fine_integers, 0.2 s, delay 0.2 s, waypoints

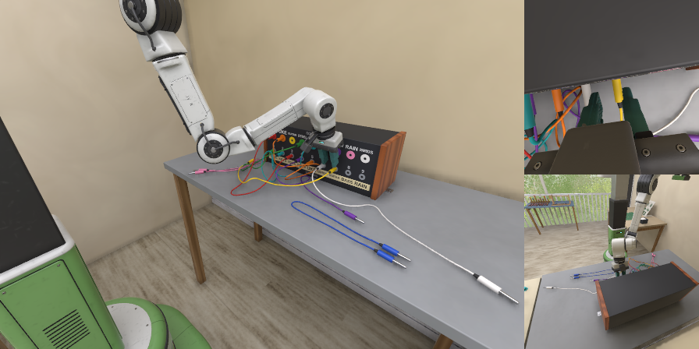R 702 -339 946, 41 -2 -91, -6 -100 0, 30. Base. Camera -37 -673 1289, 67 59 -45, 65 -76 -3
70172,-33877,94629,30611,-922,6562,2968,0,0,0

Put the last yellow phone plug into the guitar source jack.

69012,-31407,98401,30540,-1078,6650,2968,10,42,0
